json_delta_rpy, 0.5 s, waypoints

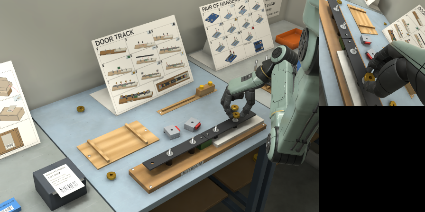R 522 -185 946, 0 0 -100, 64 77 0, 19, tips 20 36 148, 31 74 150, 8 74 149, -13 51 67. Base. Camera -393 662 1812, 71 -41 -57, -48 -88 4

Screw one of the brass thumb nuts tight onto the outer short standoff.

{"arm": {"position": {"x": 0.4, "y": 0.1, "z": -9.2}, "rotation": {"roll": -0.2, "pitch": -0.1, "yaw": -16.8}, "grip": 0.04, "thumb": {"thumb_x": 3.2, "thumb_y": 24.1, "thumb_z": -8.1}, "index": {"index_x": -2.4, "index_y": -13.5, "index_z": -4.8}, "middle": {"middle_x": -0.2, "middle_y": -11.3, "middle_z": -5.0}, "ring": {"ring_x": 0.0, "ring_y": 0.0, "ring_z": -0.1}}, "base": {"forward": 0.1, "left": 0.0, "turn_left": 0.0}}
